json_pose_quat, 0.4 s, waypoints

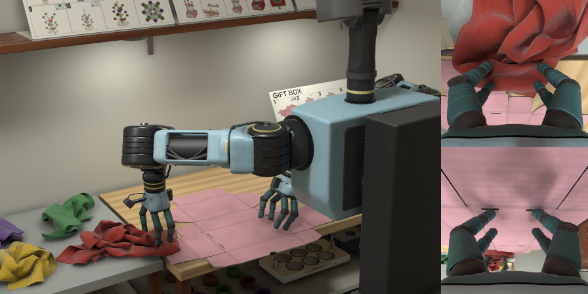R 415 -22 24, 1 42 -91, -100 2 -1, 57, tips 19 -37 130, 19 36 131, -19 39 131, -19 -39 131. L 519 302 30, 3 0 -100, 100 -1 3, 70, tips 19 43 131, 19 -43 132, -19 -43 131, -19 43 131. Base. Camera -972 952 827, 82 -47 -32, -51 -86 -3
{"right": {"position": [0.415, -0.022, 0.024], "rotation": [0.155, -0.685, 0.696, 0.147], "gripper": 0.057, "thumb": [0.019, -0.037, 0.130], "index": [0.019, 0.036, 0.131], "middle": [-0.019, 0.039, 0.131], "ring": [-0.019, -0.039, 0.131]}, "left": {"position": [0.519, 0.302, 0.030], "rotation": [0.011, 0.711, 0.703, 0.013], "gripper": 0.070, "thumb": [0.019, 0.043, 0.131], "index": [0.019, -0.043, 0.132], "middle": [-0.019, -0.043, 0.131], "ring": [-0.019, 0.043, 0.131]}, "base": [0.000, 0.000, 0.000]}

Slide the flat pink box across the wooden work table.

{"right": {"position": [0.415, -0.021, 0.020], "rotation": [0.155, -0.686, 0.695, 0.151], "gripper": 0.064, "thumb": [0.019, -0.041, 0.131], "index": [0.019, 0.040, 0.131]}, "left": {"position": [0.520, 0.302, 0.027], "rotation": [0.011, 0.711, 0.703, 0.014], "gripper": 0.058, "thumb": [0.019, 0.037, 0.131], "index": [0.019, -0.033, 0.131], "middle": [-0.019, -0.034, 0.131], "ring": [-0.019, 0.034, 0.131]}}
